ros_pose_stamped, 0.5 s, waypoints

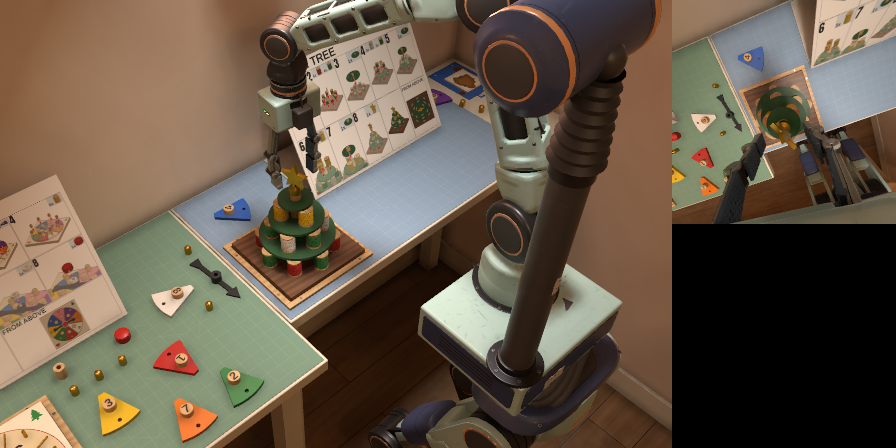R 455 152 228, -1 -1 -100, -8 -100 1, 67. Base. Camera -401 780 1125, 54 -46 -70, -65 -76 0
pose: {position: {x: 0.4546, y: 0.1518, z: 0.2279}, orientation: {x: 0.999, y: -0.038, z: -0.006, w: 0.003}}
gripper: {position: 0.0669}
base: {forward: 0.0000, left: 0.0000, turn_left: 0.000}

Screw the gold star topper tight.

pose: {position: {x: 0.4546, y: 0.1517, z: 0.2282}, orientation: {x: 0.979, y: 0.203, z: -0.005, w: -0.001}}
gripper: {position: 0.0004}
base: {forward: 0.0000, left: 0.0001, turn_left: 0.000}
